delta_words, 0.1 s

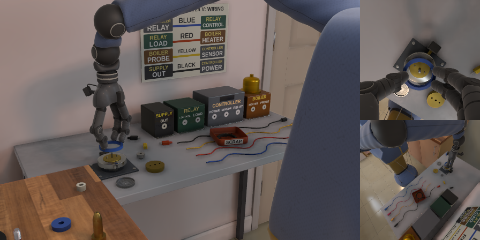R -206 434 1065, 0 100 0, 46 0 89, 45, tips 0 -34 176, 15 34 178, -15 34 177. Camera 1295, 0 33 94, 100 0 0

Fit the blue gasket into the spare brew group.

R right 1 down 4 away 1 close 15t500529490i500477493m500477493
